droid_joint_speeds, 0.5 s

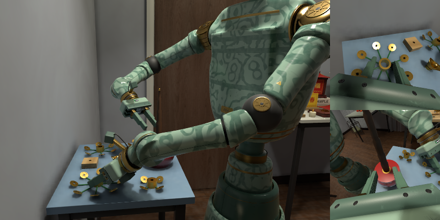R joints 56 49 -74 92 -76 71 -107, 404 -119 133, -24 81 -54, 96 28 0, 41. L joints 49 7 -62 49 -117 26 -39, 615 -19 21, 52 -61 -60, -76 -64 -1, 46. Torso joints 368. Base. Camera 744 632 383, -46 -86 -23, -88 47 2

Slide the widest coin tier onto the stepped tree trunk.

[0.00, 0.00, 0.00, 0.00, 0.00, 0.00, 0.00, 0.63, 0.00, -0.02, 0.00, -0.03, 0.03, -0.01, -0.04, 0.77, 0.000, 0.000, 0.000, 0.000]
